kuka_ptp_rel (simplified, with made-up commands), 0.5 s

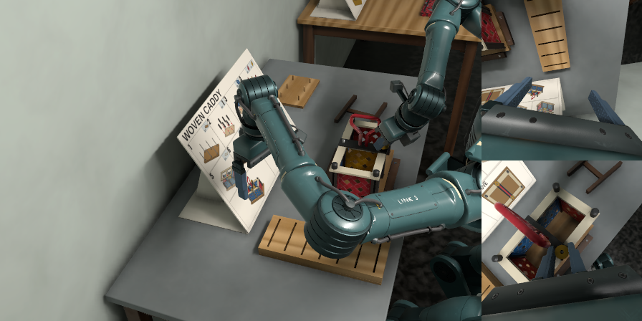R joints 115 -2 -101 116 -95 90 133, 343 40 126, 49 -15 -86, -28 -96 1, 25. L joints 130 70 -113 98 105 -103 27, 418 399 214, 0 0 -100, 0 100 0, 110. Torso joints 281. Base. Camera -171 993 954, 57 -52 -63, -72 -69 -8

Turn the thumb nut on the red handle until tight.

R: PTP_REL {A1 -1.19, A2 -5.12, A3 -0.53, A4 -10.87, A5 9.35, A6 6.74, A7 15.39}
R: GRIP(22.5)
